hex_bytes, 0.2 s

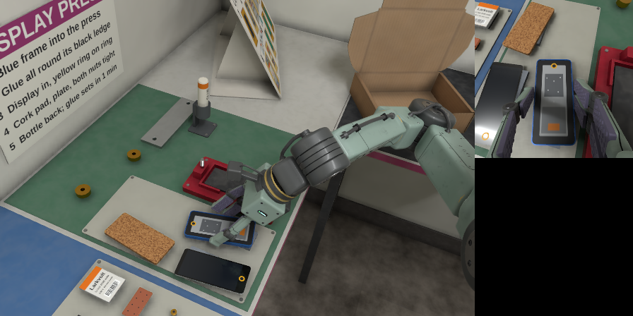R 13 631 483, -57 82 9, 15 0 99, 59. Base. Camera 661, 4 69 72, 100 -6 0

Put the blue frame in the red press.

8848317367EF80281695D800800800
